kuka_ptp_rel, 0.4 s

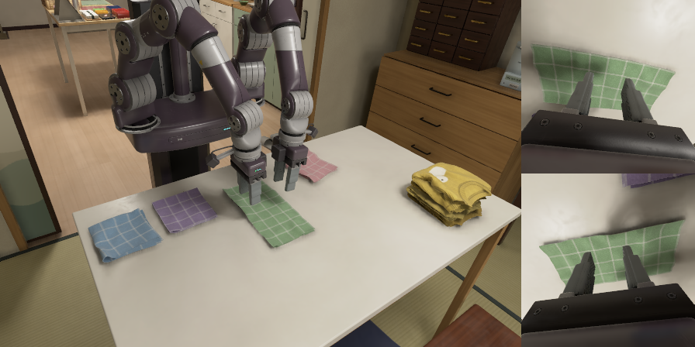R joints -21 23 26 91 8 38 -74, 436 -22 861, -1 8 -100, -100 0 1, 43. L joints -12 28 11 108 9 32 -85, 435 91 861, 1 -9 -100, 100 1 1, 43. Torso joints 626. Base. Camera 1063 -414 1420, -69 47 -56, 54 84 4

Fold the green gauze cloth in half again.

R: PTP_REL {A1 0.14, A2 0.98, A3 0.48, A4 -0.41, A5 0.19, A6 -0.92, A7 -0.45}
L: PTP_REL {A1 -0.04, A2 1.01, A3 0.53, A4 -0.39, A5 0.33, A6 -1.07, A7 -0.38}
